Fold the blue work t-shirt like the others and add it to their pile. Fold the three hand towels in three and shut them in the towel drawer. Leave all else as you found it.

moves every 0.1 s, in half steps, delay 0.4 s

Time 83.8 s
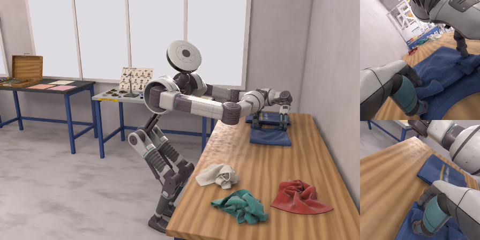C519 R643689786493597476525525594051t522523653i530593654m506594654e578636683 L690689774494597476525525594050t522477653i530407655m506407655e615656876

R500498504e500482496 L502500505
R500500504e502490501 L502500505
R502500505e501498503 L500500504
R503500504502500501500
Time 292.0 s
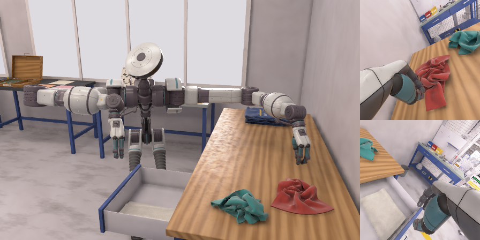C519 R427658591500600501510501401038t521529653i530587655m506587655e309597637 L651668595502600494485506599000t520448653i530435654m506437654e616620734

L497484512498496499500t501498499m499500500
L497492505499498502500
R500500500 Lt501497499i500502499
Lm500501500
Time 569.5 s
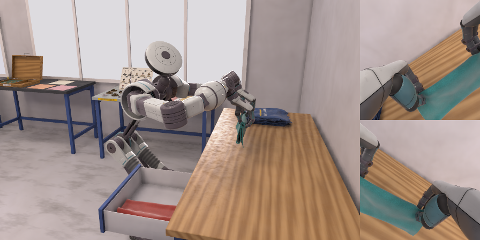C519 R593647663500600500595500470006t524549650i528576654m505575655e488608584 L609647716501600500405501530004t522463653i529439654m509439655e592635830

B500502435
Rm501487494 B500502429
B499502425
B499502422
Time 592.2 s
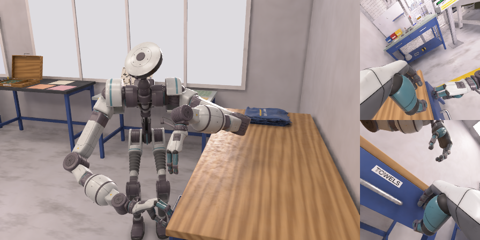C519 R486728551574557466552418475043t521526653i529589654m506589654e349703648 L494664564500600500514500599043t521474653i530411654m506411655e585644658

R510502498
R510502498
R510502498
R510502498
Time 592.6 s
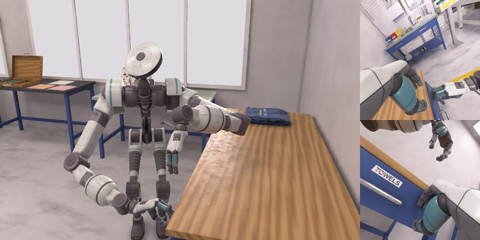C519 R487728550574557465552418475043t521526653i530590655m506590654e350703647 L494664564500600500514500599043t521474653i530411654m506411655e585644658

R510502498
R510502498i500502500
R507502499
R507502499
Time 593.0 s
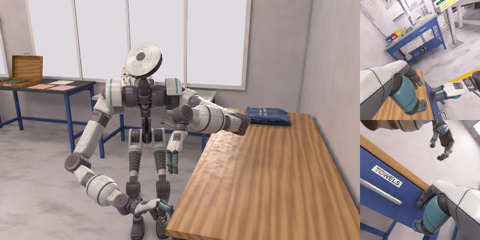C519 R489728550574557465552418475043t521526653i530590655m506589654e351703647 L494664564500600500514500599043t521474653i530411654m506411655e585644658

R508502497i500502500
R510502498
R510502498
R510502498
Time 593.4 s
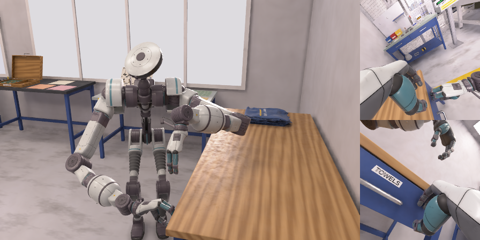C519 R490728550574557465552418475043t521526653i530590655m506589654e353704646 L494664564500600500514500599043t521474653i530411654m506411655e585644658

R510502498
R510502498
R510502498
R510502498i500502501
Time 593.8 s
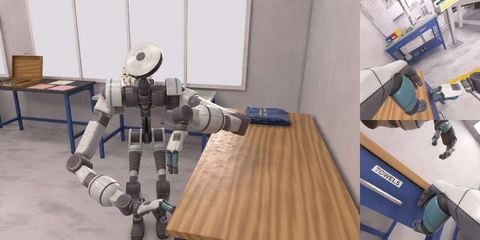C519 R492728549574557465552418475043t521526653i530590654m506589654e354704645 L494664564500600500514500599043t521474653i530411654m506411655e585644658

R511502496
R512504497
R500504500i500506501
R497504501i501508502
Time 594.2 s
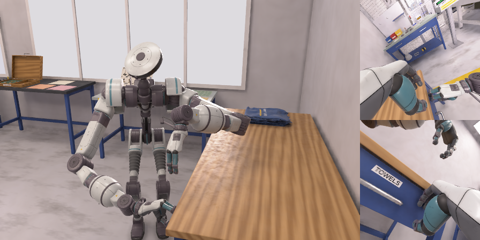C519 R493728549575557465551418475042t521526653i530587654m506589654e355704645 L494664564500600500514500599043t521474653i530411654m506411655e585644658

Ri501507501
Ri501507501
hold
Ri500508501
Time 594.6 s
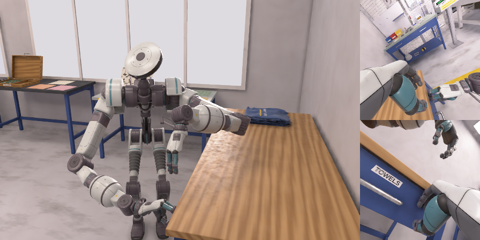C519 R493729549575557466551418475042t521526653i530587654m506590654e355704645 L494664564500600500514500599043t521474653i530411654m506411655e585644658

R499500502t500497500i500512501m500504500 L502500501t500503500i500497500m500496500
R494500504t500493500i500517500m500507500 L501496503t500507500i500493500m500493500
R484498506t500490500i501521500m500510500 L502494505500498500500t500510500i500490500m500490500
R474498508t500489500i501523499m500510500 L502492510500496500500t501511500i500489500m500490500
R464498512499500502500t500489500i500521498m500511500 L503490512500496500500t501511500i500489500m500489500
R455498516t500489500i500509499m500511500 L505486513500496500500t500511500i500490500m500489500
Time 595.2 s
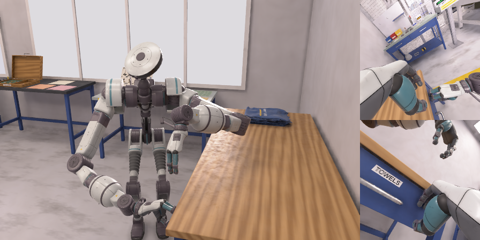C519 R492729549574557465552418475046t521525653i530591655m506592654e354704645 L494664564500600500514500599046t521475653i530409654m506409655e585644658

R450496516t500490500i499500500m500510500 L504484515500496500500t500510500i500490500m500490500
R450496516i500495501 L503484517500496500500
R450494516 L504486515500496500500
R452494517i500497501 L504488515500494500500
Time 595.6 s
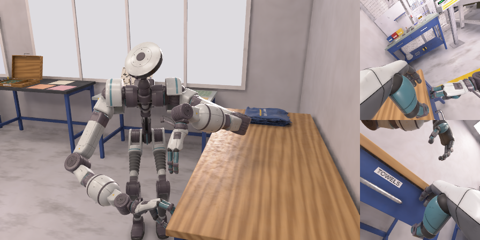C519 R486728551574558465552418476080t521511653i530618653m506605654e347703648 L495662566500600500512500599074t522489653i530395655m506395655e586643659

R452492517501500503500 L504488515
R452490517 L503486517500496500500
R455486516501500503500 L503486517498494499500
R454486518501500503500 L503486517498494499500
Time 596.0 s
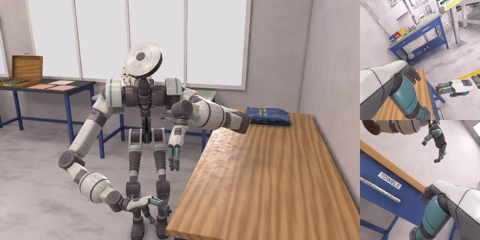C519 R475727555574558465553418476090t521503653i530614654m506613654e337701653 L496659569500600500508501600089t521497653i530387655m505387655e587642660

R455482516501502503500 L501486516500496500500
R455482516503502504500 L501486516500496500500
R455480516 L503486517500496500500
R454478518501500503500 L503486517500496500500
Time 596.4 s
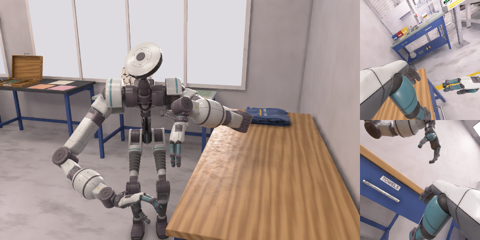C519 R466725559572560465554420475090t521503653i530613655m506613654e329698656 L496656573500600499505501600090t521497653i530387655m505387655e588641661

R456476519501500503500 L503486517498494499500
R457474517501500503500 L503486517498494499500
R459476516 L501488516500496500500
R464478516502500501500 L500490513500496500500e504486502
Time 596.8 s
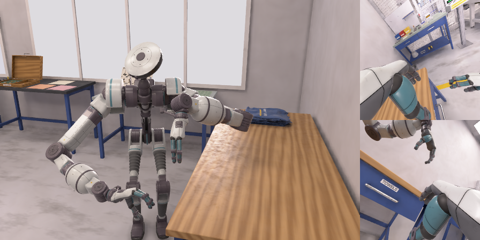C519 R456721563571561465555421473090t521503653i530613655m506613654e319692659 L497653576500600498501502600090t521497653i530387655m505387655e589640662

R470480512504500502500 L501490512
R475482510 L502492510500498500500
R481486509501500503500 L501494507500498500500
R486492507 L500496504500498500500
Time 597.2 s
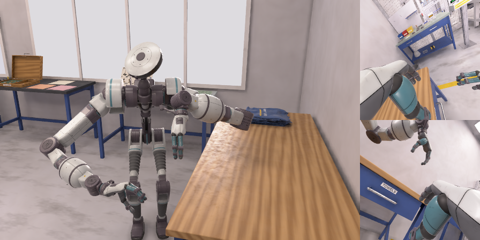C519 R447716567569563465557422473090t521503653i530613655m506613654e309685663 L497650580500600497498503600090t521497653i530387655m505387655e590639663

R492492503500500500500 L498498504
L499500502
hold
hold
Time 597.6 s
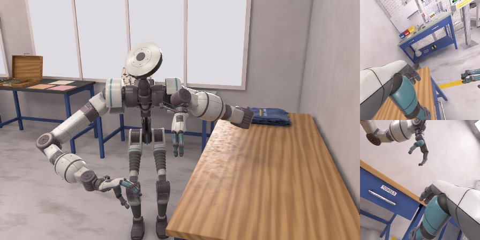C519 R440711569568565465558424471090t521503653i530613655m506613654e303678666 L498648582500600496495504600090t521497653i530387655m505387655e591637664

hold
hold
hold
hold
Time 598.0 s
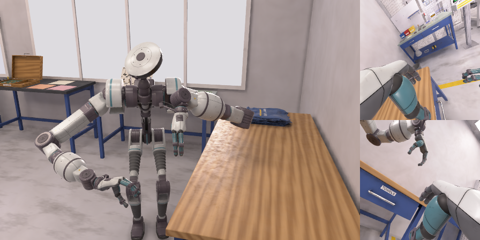C519 R440711570568565465558424471090t521503653i530613655m506613654e302678666 L498648582500600496495504600090t521497653i530387655m505387655e591637664

hold
hold
hold
hold
